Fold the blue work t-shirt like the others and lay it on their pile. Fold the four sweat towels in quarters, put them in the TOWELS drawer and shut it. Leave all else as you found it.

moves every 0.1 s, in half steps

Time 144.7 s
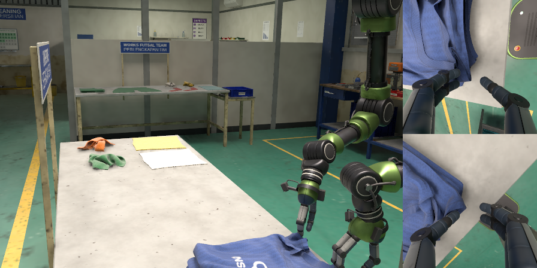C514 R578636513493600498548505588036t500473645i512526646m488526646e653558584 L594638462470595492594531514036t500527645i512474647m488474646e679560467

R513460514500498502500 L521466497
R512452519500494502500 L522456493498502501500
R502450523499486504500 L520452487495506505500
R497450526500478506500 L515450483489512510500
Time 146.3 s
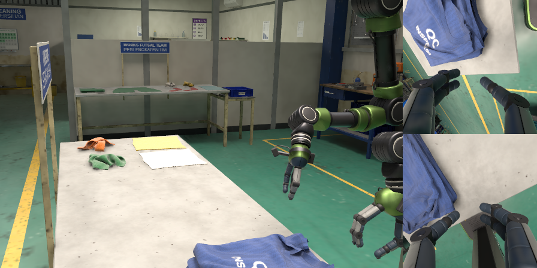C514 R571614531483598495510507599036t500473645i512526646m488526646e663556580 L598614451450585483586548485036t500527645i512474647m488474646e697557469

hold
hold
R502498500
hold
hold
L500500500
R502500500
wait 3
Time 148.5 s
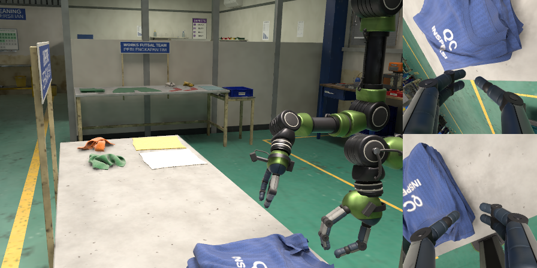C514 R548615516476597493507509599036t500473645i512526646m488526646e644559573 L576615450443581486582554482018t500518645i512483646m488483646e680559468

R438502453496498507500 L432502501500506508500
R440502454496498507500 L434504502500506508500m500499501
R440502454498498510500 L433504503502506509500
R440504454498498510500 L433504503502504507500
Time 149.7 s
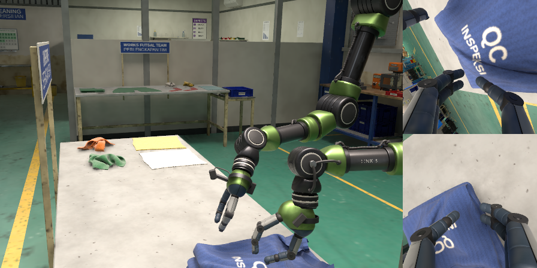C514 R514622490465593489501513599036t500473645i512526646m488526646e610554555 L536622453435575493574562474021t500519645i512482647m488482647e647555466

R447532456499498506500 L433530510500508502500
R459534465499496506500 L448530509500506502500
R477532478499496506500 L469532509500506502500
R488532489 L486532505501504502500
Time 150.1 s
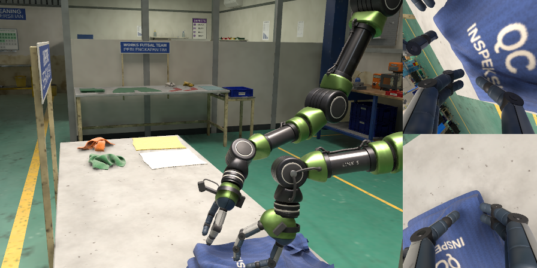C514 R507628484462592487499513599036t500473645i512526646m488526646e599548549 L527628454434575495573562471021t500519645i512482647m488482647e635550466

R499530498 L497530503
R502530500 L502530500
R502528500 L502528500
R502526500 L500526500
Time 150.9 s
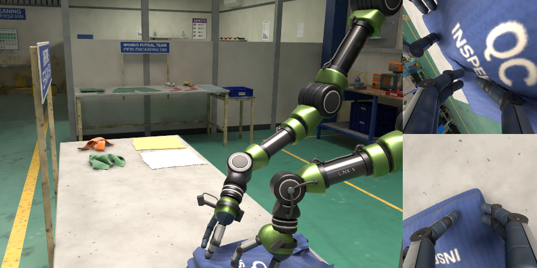C514 R507637483462591487499514599036t500473645i512526646m488526646e593543545 L527637455433574496572563471020t500518645i512482647m488482647e630548465

R504506501
hold
L502502500
hold
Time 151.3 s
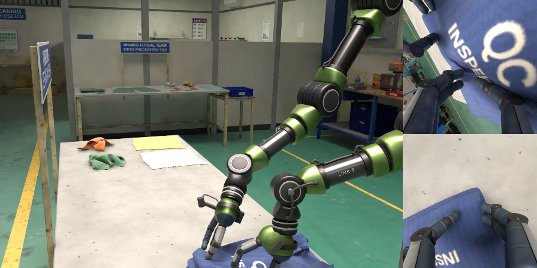C514 R507638483462591487499513599036t500473645i512526646m488526646e592542544 L527637455433574496572563471019t500517645i512482647m488482647e630547465

Lt500504502
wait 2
Lt500505502
Rt500501500i500499500m500499500
R502490500t500505500i500495500m500495500
R504480501500502498500 Lt500505501
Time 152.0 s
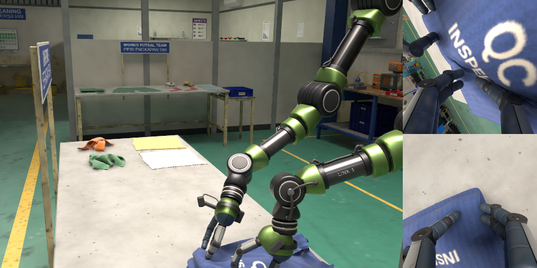C514 R507637483462592487499514599032t500475645i512524646m488524646e592542544 L527637455433574496572563471019t500518646i512482647m488482647e629547465

R508466502501502496500t500505500i500495500 Lt500506501
R514454502500504494500t500506498i500495499m500495499
R520450503500504494500t500515494i500488496m500488496
R526452505502504492500t500500501i500500501m500500501
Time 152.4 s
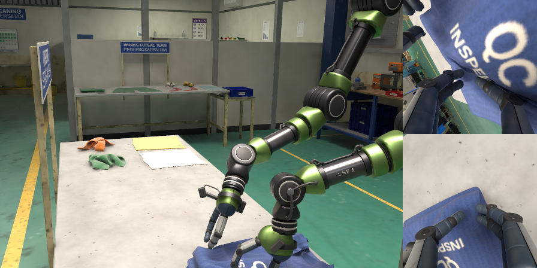C514 R509630484465593488501514599013t500486642i512515645m488515645e598547547 L526637455433574496572563471020t500518645i512482647m488482647e629547465

R532464504502506490500i500502501m500502501 Lt500506502
R538478504503508488500
R551490503502510486500t500497501
R561496505502512484500
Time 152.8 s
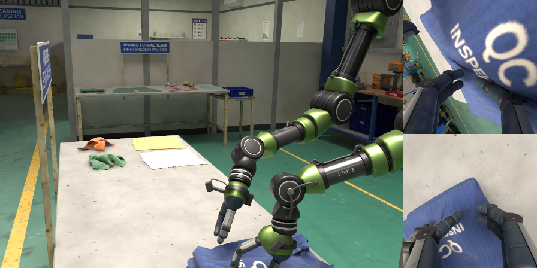C514 R516627484471595491507512599023t500479646i512519646m488519646e604550550 L526637455433574496572563471021t500519645i512482647m488482647e629547465

R569498505502512484500
R575500507502512486500
R579500508502512486500
R579500512502512486500
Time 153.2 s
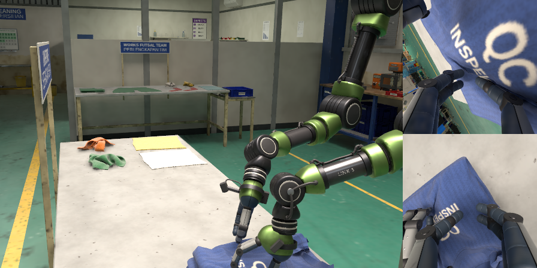C514 R529627485479598493515510598023t500479646i512520646m488520646e612554553 L526637455433574496572563471021t500519646i512482647m488482647e629547465

R577498514502512486500
R573500515503512486500 Lt500506501
R566504517503510486500
R561512518503508488500
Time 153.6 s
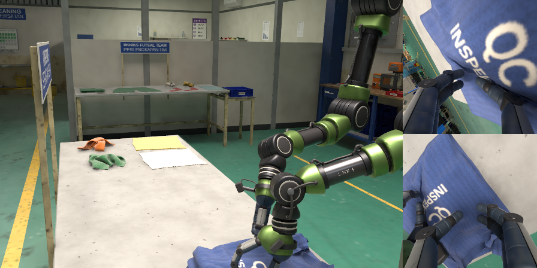C514 R541627488487599496523507597023t500479646i512520646m488520646e620557558 L526637455433574496572563471021t500519645i512482647m488482647e629547465

R555524518502506490500
R551532519502506492500 Lt500506502
R546536516501504494500
R540538514501504494500
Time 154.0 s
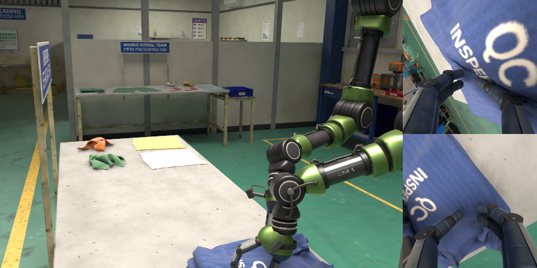C514 R550633491491600498526505596023t500479646i512520646m488520646e626558561 L526637455433574496572563471021t500519645i512482647m488482647e629547465

R532534510
R524528510501502496500
R518518509
R511508505
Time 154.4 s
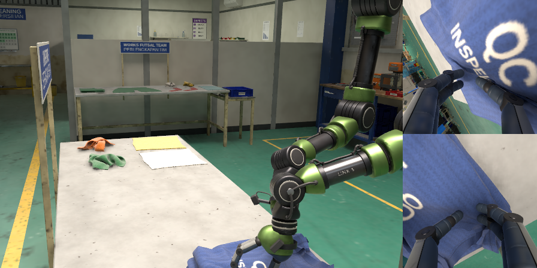C514 R554637493493600498527504596023t500479646i512519646m488520646e628559562 L526637455433574496572563471021t500519645i512482647m488482647e629547465

R507502504
R505500503
R507500506
R506500508
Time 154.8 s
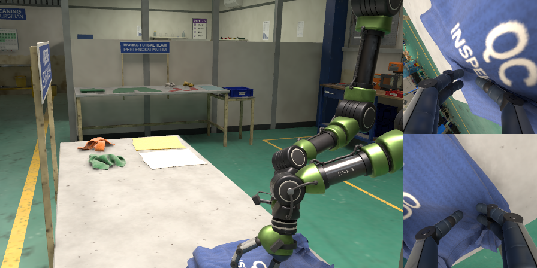C514 R555637493493600498527504596023t500479646i512519646m488520646e629559563 L526637455433574496572563471021t500519645i512482647m488482647e629547465

R508500508
R508500508i500501501
R510500509
R510500511
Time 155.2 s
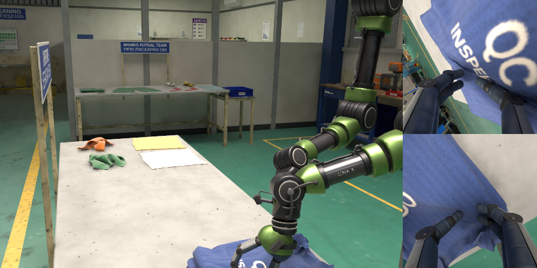C514 R556638495493600498527504596024t500479646i512520647m488520646e630559564 L526637455433574496572563471021t500519645i512482647m488482647e629547465

R512498511
R512498511
R510500509
hold
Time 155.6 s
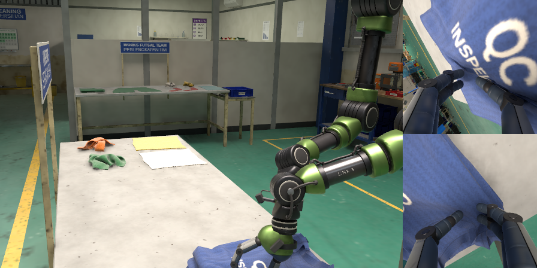C514 R558638497493600498527504596024t500479646i512520647m488520646e632559566 L526637455433574496572563471021t500519645i512482647m488482647e629547465

hold
Ri500500499
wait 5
R500500498
hold
hold
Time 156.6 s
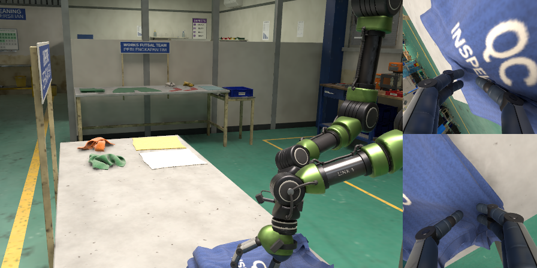C514 R558638496493600498527504596024t500479646i512520646m488520646e632559566 L526637455433574496572563471021t500519645i512482647m488482647e629547465

hold
R505498505
R508498510
R511500513
R513500514
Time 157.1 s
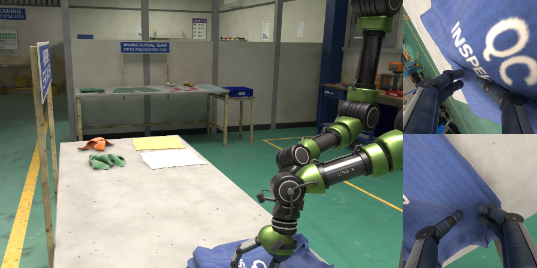C514 R559638498493600498527504596024t500479646i512520646m488520646e633559567 L526637455433574496572563471021t500519645i512482647m488482647e629547465

R513500514
R513500514
R513500514
R513500514
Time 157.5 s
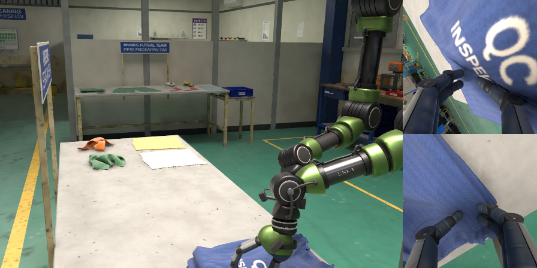C514 R561638500493600498527504596024t500479646i512520646m488520646e635559569 L526637455433574496572563471021t500519645i512482647m488482647e629547465

R513500514
R513498514
R513498514
R511498513
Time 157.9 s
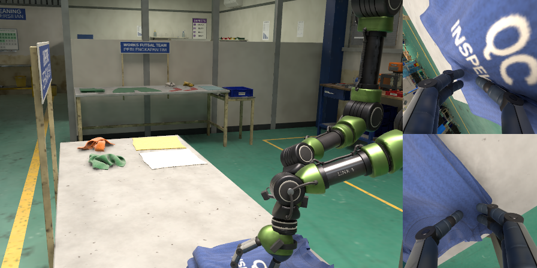C514 R563638503493600498527504596024t500479646i512520646m488520646e638560570 L526637455433574496572563471021t500519645i512482647m488482647e629547465

R513500514
R513500514
R513498516
R513496516
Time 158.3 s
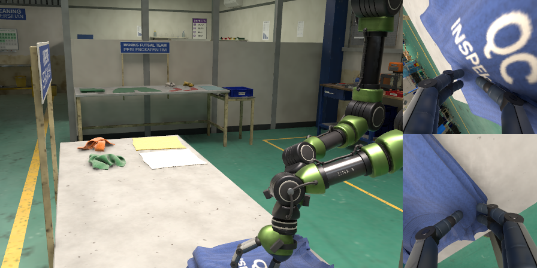C514 R565638505493600498527504596024t500479646i512520646m488520646e640560572 L526637455433574496572563471021t500519645i512482647m488482647e629547465

R513492516
R513488516
R513482516
R513480516 Lt500505502
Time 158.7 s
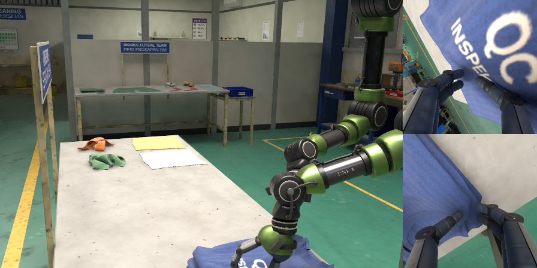C514 R566635508493600498527504596024t500479646i512520646m488520646e643559574 L526637455433574496572563471021t500519645i512482647m488482647e629547465

R513476516
R513476514
R511474513
R509474513
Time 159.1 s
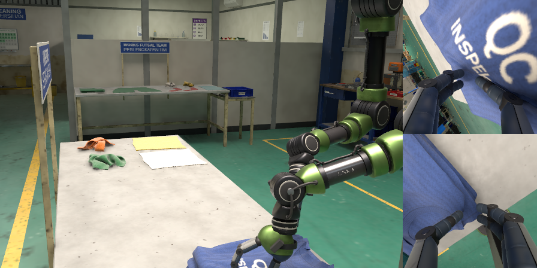C514 R568631510493600498527504596024t500479646i512520646m488520646e646559576 L527637455433574496572563471020t500519646i512482647m488482647e629547465

R507472512
R506472510
R506474508 Lt500506501
R504474507
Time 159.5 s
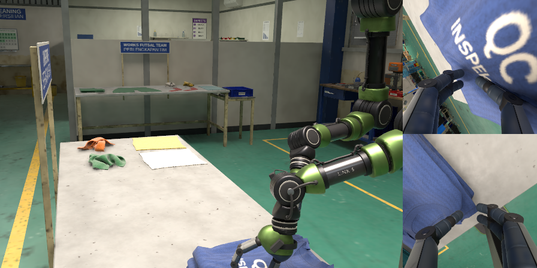C514 R569627512493600498527504596024t500479646i512520646m488520646e649559578 L527637455433574496572563471021t500519646i512482647m488482647e629547465

R504476507
R503476505
R503478505
R503478503
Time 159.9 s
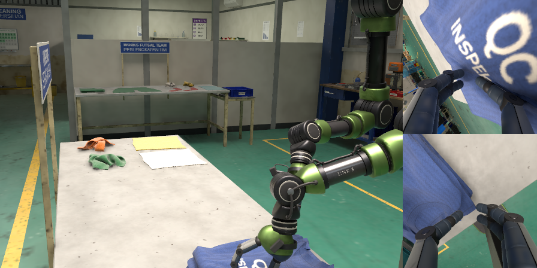C514 R570623513493600498527504596024t500479646i512520646m488520646e650559578 L526637455433574496572563471021t500519645i512482647m488482647e629547465

R503482503
R501484502
hold
hold
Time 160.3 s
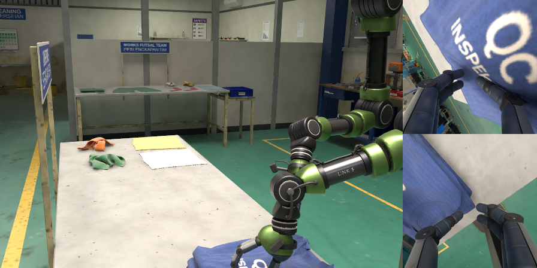C514 R570620513493600498527504596024t500479646i512520646m488520646e650559579 L526637455433574496572563471021t500519645i512482647m488482647e629547465

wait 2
R501496504 L506490500t500506502
R500494508500498502500 L508478500
R498490514500494502500 L510462501
R497488518499492504500 L514448502
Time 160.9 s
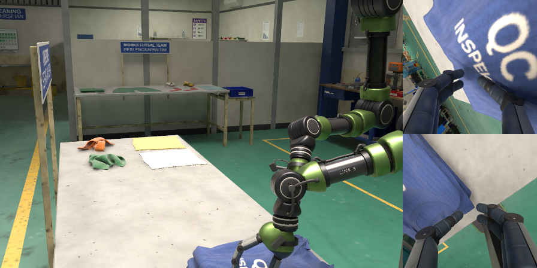C514 R569620515492600498526504597024t500479646i512520646m488520646e651558579 L527634455433574496572563471025t500523647i512482647m488482647e632549465

R496486522499490504500 L520440501498500500500t500501500
R495486526501490504500 L527442501496502499500t500496499
R493484527501490504500 L533446498495502497500t500495498
R491484529501488504500 L538450495495502497500
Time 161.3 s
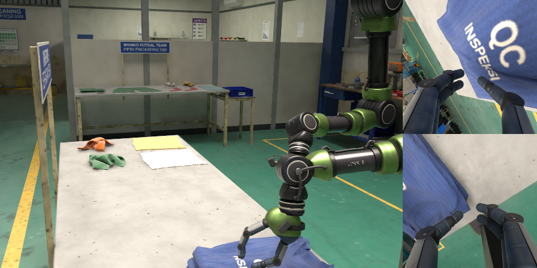C514 R568617519490599497520505598024t500479646i512520646m488520646e653558579 L531625455434575495572562470023t500522646i512482647m488482647e639552466

R491484529500488506500 L547452493495502497500
R493484527499488506500 L556456490495502497500
R493482527500488506500 L565458488493502496500
R495482528501488504500 L574462484493502494500
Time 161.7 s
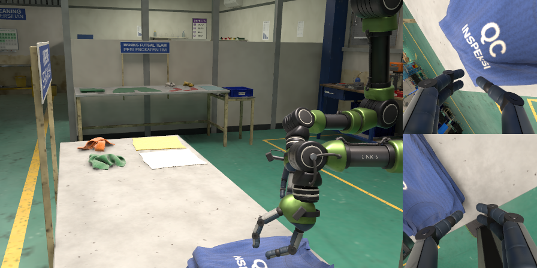C514 R566615523487599496513506599024t500479646i512520646m488520646e655558578 L540617453436576493574559467021t500520645i512482647m488482647e649556466

R493484529501488504500 L583466482493502494500
R493484527501488504500 L587472481495504495500
R493486527501490504500 L585480481495502497500
R494486523501492504500 L581486482495502497500
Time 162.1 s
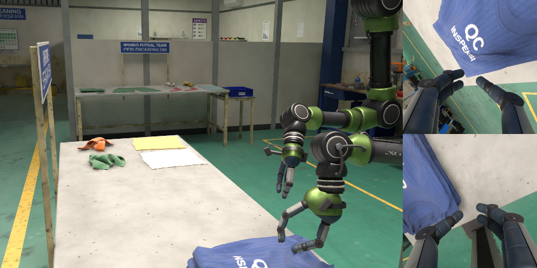C514 R565612528485599495506506600024t500479646i512520646m488520646e656558577 L554612450438578492575555463021t500520645i512482647m488482647e662559466

R495488519499492504500 L570492483
R496490515 L557494488497502497500
R499494510500496502500 L535498492
L517498496
